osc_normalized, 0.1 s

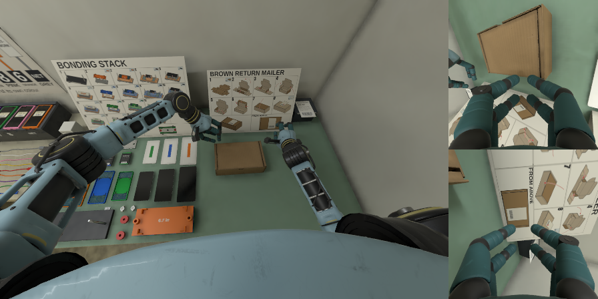R 534 -316 963, 87 -18 -45, 44 -10 89, 23, tips 19 -19 131, 19 20 131, -19 20 131, -19 -19 131. L 520 -22 983, -7 -54 -84, 18 82 -54, 11, tips 19 14 131, 19 -13 131, -19 -14 131, -19 14 131. Base. Head -7 59. Camera 121 -9 1537, 51 -6 -86, -12 -99 0

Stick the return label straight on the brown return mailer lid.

[0.007, -0.141, -0.012, -0.039, -0.052, 0.015, 0.58, 0.000, 0.000, 0.000, 0.000, 0.000, 0.000, 0.000, 0.000, 0.000, 0.000, 0.000, 0.000, -0.033, -0.028, 0.021, 0.014, 0.016, -0.023, 0.79, 0.000, 0.000, 0.000, 0.000, 0.000, 0.000, 0.000, 0.000, 0.000, 0.000, 0.000, 0.000, 0.000, 0.000, 0.000, 0.000, 0.000]
